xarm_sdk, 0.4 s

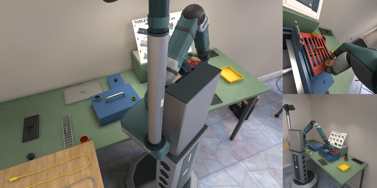R 134 -575 156, -2 -1 -100, 13 -99 1, 11, tips 14 28 125, 17 62 126, 7 45 70. Base. Camera -328 499 960, 52 -51 -69, -72 -69 -3
arm.set_servo_cartesian([134.3, -575.2, 156.2, 179.6, 1.2, 7.6])
arm.set_gripper_position(93)
arm.move_thumb(13.8, 27.9, 124.6)
arm.move_index(16.6, 61.9, 126.1)
arm.move_middle(6.9, 44.9, 69.6)
base.move(0.0, 0.0, 0.0)

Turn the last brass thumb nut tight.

arm.set_servo_cartesian([134.0, -574.8, 156.4, 179.6, 1.3, 7.5])
arm.set_gripper_position(148)
arm.move_thumb(10.5, 24.3, 124.2)
arm.move_index(20.2, 66.4, 125.6)
arm.move_middle(6.9, 44.9, 68.8)
